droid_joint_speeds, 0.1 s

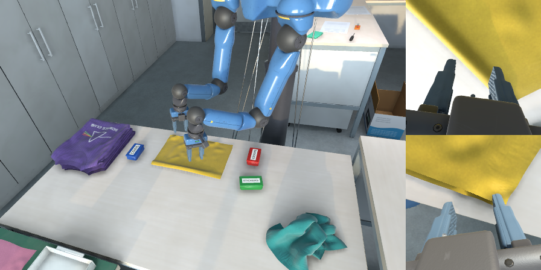R joints -16 7 111 -4 -111 -60, 469 -118 860, 12 -3 -99, 95 -27 12, 48. L joints -11 15 103 0 -111 -95, 526 131 876, 12 -2 -99, -96 27 -12, 45. Torso joints 661. Base. Camera 919 926 1713, -38 -68 -63, -84 54 -8

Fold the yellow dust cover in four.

[-0.24, -0.05, -0.04, -0.02, 0.02, 0.80, 0.49, -0.06, 0.19, -0.37, 0.04, 0.08, -0.50, 0.48, 0.000, 0.000, 0.000, 0.00]
